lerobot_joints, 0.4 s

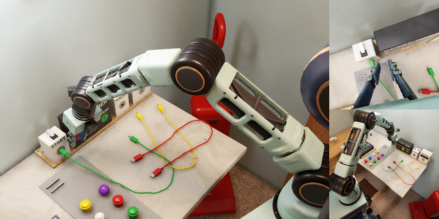R joints -33 50 -2 78 -10 32 27, 636 343 104, 36 9 -93, 22 -98 -1, 28. Torso joints 420. Base. Camera -201 558 1035, 60 -39 -70, -55 -84 0
{"j1.pos": -33.0, "j2.pos": 50.1, "j3.pos": -1.5, "j4.pos": 77.5, "j5.pos": -10.1, "j6.pos": 31.8, "j7.pos": 27.3, "grip.pos": 20, "t1.pos": 420.2, "forward.pos": 0.0, "left.pos": 0.0, "turn_left.pos": 0.0}

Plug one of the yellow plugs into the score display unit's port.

{"j1.pos": -25.9, "j2.pos": 46.8, "j3.pos": -2.9, "j4.pos": 84.5, "j5.pos": -8.9, "j6.pos": 28.2, "j7.pos": 25.7, "grip.pos": 20, "t1.pos": 420.2, "forward.pos": 0.0, "left.pos": 0.0, "turn_left.pos": 0.0}
